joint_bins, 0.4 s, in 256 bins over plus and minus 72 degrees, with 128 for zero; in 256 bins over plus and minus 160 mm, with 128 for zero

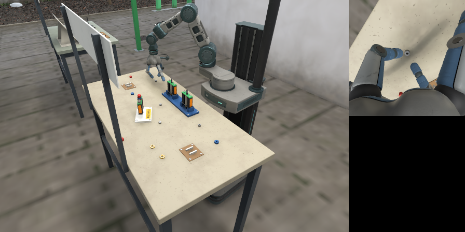R joints 96 -47 20 111 0 49 -44, 282 -439 50, 0 0 -100, 100 -9 0, 32, tips 0 -25 157, 124 0 139, 0 25 157, -124 0 138. Torso joints 574. Base. Camera 1042 828 732, -48 -66 -58, -80 60 -2

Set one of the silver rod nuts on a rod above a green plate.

127 129 135 130 128 119 128 51 128 128 128 128 128 128 128 128 128 128 128 128 128 128 128 128
